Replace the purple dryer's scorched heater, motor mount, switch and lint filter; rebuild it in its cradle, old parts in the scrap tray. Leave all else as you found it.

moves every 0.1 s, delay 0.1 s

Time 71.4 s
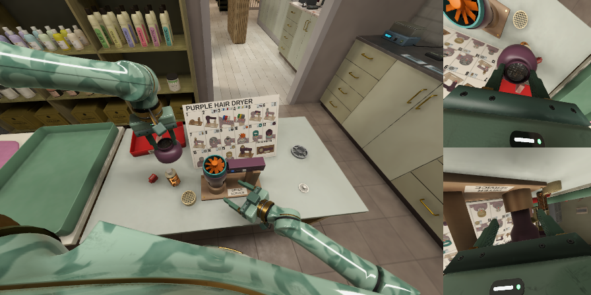C552 R510638308429534561435500424082e601603225 L449598330501600500404501472050e387523299 E512552

L453528510501519501500e475523477
L455530510500519500500
L457532510500519500500
L458534509501519500500
L460536508501518500500
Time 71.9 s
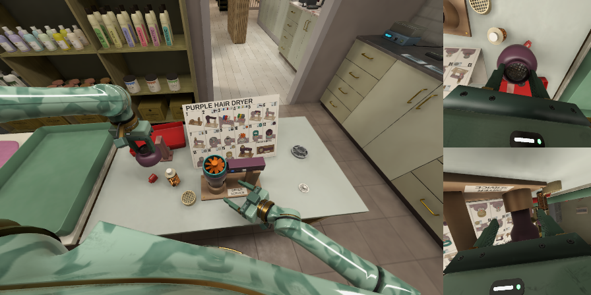C552 R510638308429534561435500424082e601603225 L425615336501600500400501507050e377534288 E512552

L462537508501516500500
L464539509501515501500
L465540508501514500500
L470539507501512500500
L476535505501509500500
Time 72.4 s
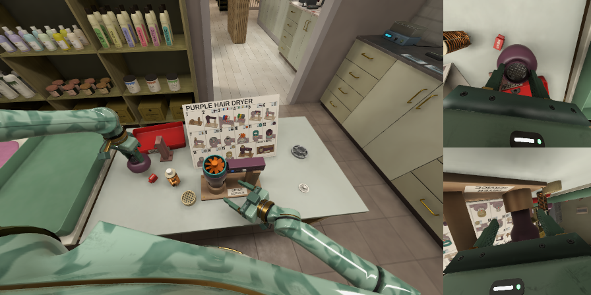C552 R510638308429534561435500424082e601603225 L406635340501600500406501533050e376540287 E512552

L484528504500506500500
L492521502500503500500
L498518501
L500516500
L500509500
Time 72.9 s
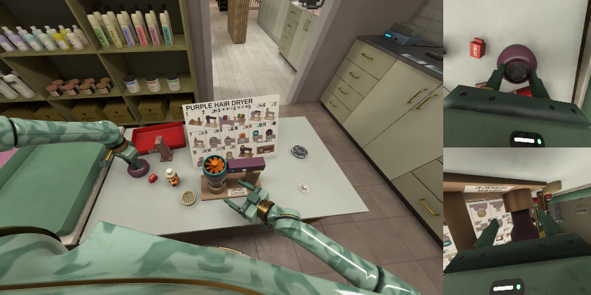C552 R510638308429534561435500424082e601603225 L401647341500600500408500539050e379544290 E512552

L501503500501501500517
hold
hold
hold
L500499499
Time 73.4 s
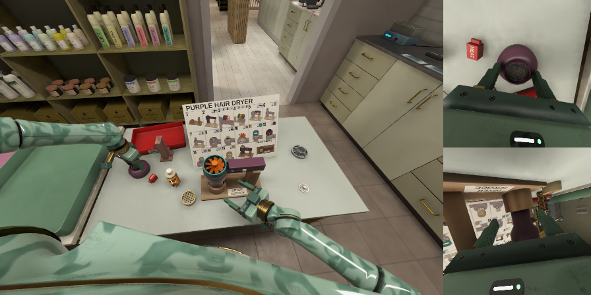C552 R510638308429534561435500424082e601603225 L402649341500600501408500540067e379545291 E512552

hold
hold
hold
L500490500
L501482500
L505480499500501500500
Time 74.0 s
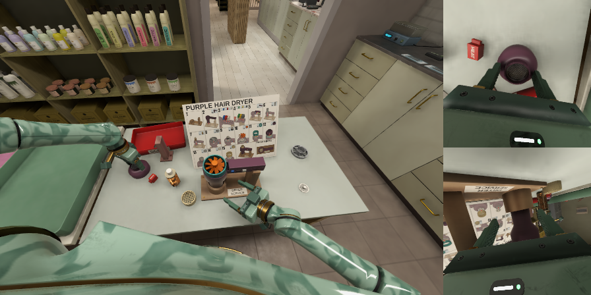C552 R510638308429534561435500424082e601603225 L401647341500600501408500539067e379545290 E512552

L509481497499503500500
L520477496500506500500
L530472494500508500500
L537469492500511501500
L541469490500513501500
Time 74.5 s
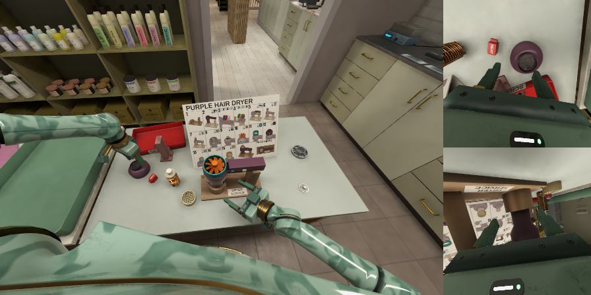C552 R510638308429534561435500424082e601603225 L411634339500600501412500548067e376540288 E512552

L544470490499515500500
L545472490499516500534
L546474490500517500500e513489518
L547475490500518500500
L548476489499519500500
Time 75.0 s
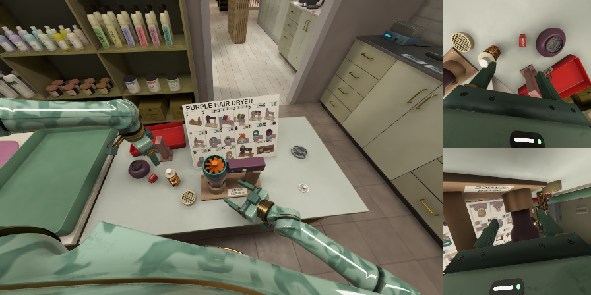C552 R510638308429534561435500424082e601603225 L435619334500600501430499571101e382535296 E512552

L548478489499519500500
L548479490500518499500
L549481489500518499500
L550483488499517500500
L550485489499517500500
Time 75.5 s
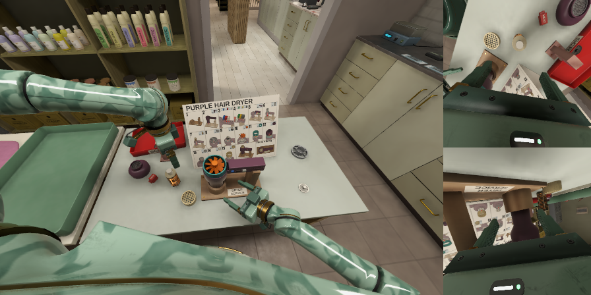C552 R510638308429534561435500424082e601603225 L461608328500600501458499591101e398530310 E512552

L551487489500516500500e543487524
L551490489500514500500
L548494489500512500500
L544499490500510499500
L532503493500506499500
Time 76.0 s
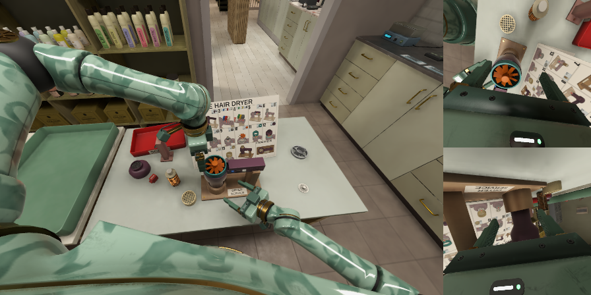C552 R510639308429534561435500424082e601603225 L488603322499600501483499599101e422527320 E512552

L521506496500504499500
L510511498
L503514499
L500510500
hold
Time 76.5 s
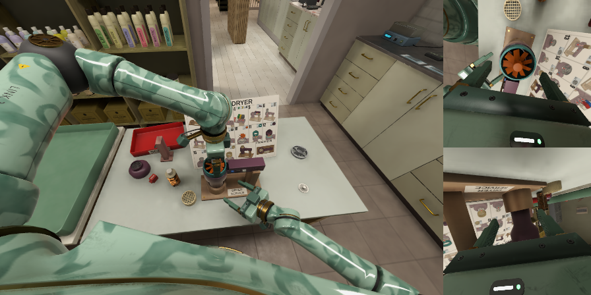C552 R510639308429534561435500424082e601603225 L496608321500600500488500599101e428531322 E512552

hold
L499500499
hold
hold
L500499500
hold
